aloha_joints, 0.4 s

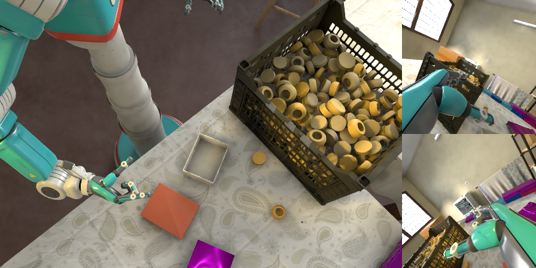R joints -46 27 16 70 13 63 117, 135 -331 307, 83 56 8, 56 -83 -1, 47, tips 10 -8 81, 10 69 82, 4 29 50, -6 26 44, -14 26 41. L joints -21 28 -18 87 -21 42 116, 228 79 296, 17 -98 -7, -98 -16 -14, 63, tips 10 8 81, 14 -69 82, 3 -70 83, -8 -70 80, -19 -69 68. Torso joints 588. Camera 265 -454 929, -3 33 -94, 100 8 0
[-0.359, 0.491, -0.322, 1.517, -0.363, 0.730, 2.017, 1.00, 0.010, 0.008, 0.081, 0.014, -0.069, 0.082, 0.003, -0.070, 0.083, -0.008, -0.070, 0.080, -0.019, -0.069, 0.068, -0.802, 0.467, 0.284, 1.215, 0.227, 1.106, 2.043, 0.74, 0.010, -0.008, 0.081, 0.010, 0.069, 0.082, 0.004, 0.029, 0.050, -0.006, 0.026, 0.044, -0.014, 0.026, 0.041, 0.588]

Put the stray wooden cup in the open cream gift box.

[-0.359, 0.491, -0.322, 1.517, -0.363, 0.730, 2.017, 1.00, 0.010, 0.008, 0.081, 0.014, -0.069, 0.082, 0.003, -0.070, 0.083, -0.008, -0.070, 0.080, -0.019, -0.069, 0.068, -0.811, 0.508, 0.318, 1.462, 0.222, 0.701, 1.941, 0.70, 0.010, -0.007, 0.081, 0.010, 0.068, 0.082, 0.004, 0.029, 0.050, -0.006, 0.026, 0.044, -0.014, 0.026, 0.040, 0.588]
